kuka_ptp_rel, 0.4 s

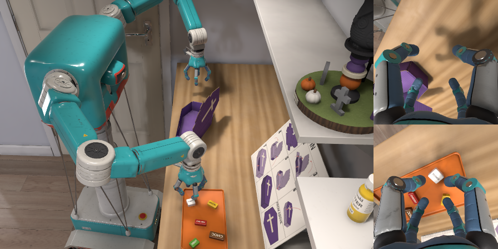R joints 66 67 -73 96 87 -77 15, 476 -351 81, 0 0 -100, 89 46 0, 42, tips 0 -29 123, 26 0 124, 0 26 123, -26 0 124. L joints 100 67 -111 114 97 -59 -28, 420 276 120, 2 0 -100, -2 100 0, 70, tips 0 42 123, 41 0 124, 0 -42 123, -42 0 123. Torso joints 488. Base. Camera 558 -1050 998, -10 74 -66, 99 14 1

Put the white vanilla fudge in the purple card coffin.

R: PTP_REL {A1 0.62, A2 -0.30, A3 -2.06, A4 -0.41, A5 0.14, A6 1.59, A7 0.33}
R: GRIP(34.5)
R: SET_thumb({thumb_x 0.0, thumb_y 3.4, thumb_z -0.2})
R: SET_index({index_x 0.4, index_y 0.0, index_z 0.8})
R: SET_middle({middle_x 0.0, middle_y 0.1, middle_z 0.7})
R: SET_ring({ring_x -0.5, ring_y 0.0, ring_z 0.7})
L: PTP_REL {A1 0.16, A2 0.12, A3 0.07, A4 0.03, A5 0.18, A6 -0.16, A7 -0.11}
L: GRIP(70.3)
SET_torso({t1 -1.5})
